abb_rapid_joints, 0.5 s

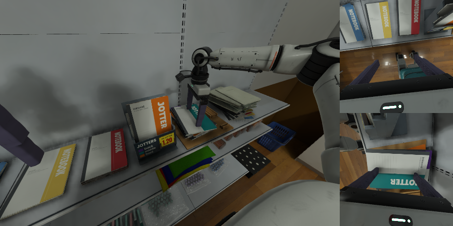R joints 124 55 -123 91 -71 86 -42, 485 -350 81, 0 0 -100, 95 -31 0, 128. L joints 149 39 -109 107 -43 97 -117, 333 166 263, 0 0 -100, 0 -100 0, 128. Torso joints 392. Base. Head -28 36. Camera 146 -40 416, 71 -38 -59, -47 -88 0
T_ROB_R: MoveAbsJ [123.8,54.7,-122.8,90.9,-71.2,85.7,-41.9], vmax, fine, tool0;
T_ROB_R: g_MoveTo 127.7;
T_ROB_L: MoveAbsJ [148.5,39.3,-109.4,106.9,-42.6,97.5,-117.1], vmax, fine, tool0;
T_ROB_L: g_MoveTo 128.0;
Set_torso [391.9];
Set_base [0.0,0.0,0.0];
Set_head [-27.9,36.2];

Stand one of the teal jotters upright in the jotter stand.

T_ROB_R: MoveAbsJ [126.1,58.7,-123.9,96.8,-72.7,86.3,-5.8], vmax, fine, tool0;
T_ROB_R: g_MoveTo 127.8;
T_ROB_L: MoveAbsJ [148.5,39.1,-109.3,106.6,-42.5,97.6,-117.2], vmax, fine, tool0;
Set_base [-0.1,0.0,0.0];
Set_head [-27.8,36.3];
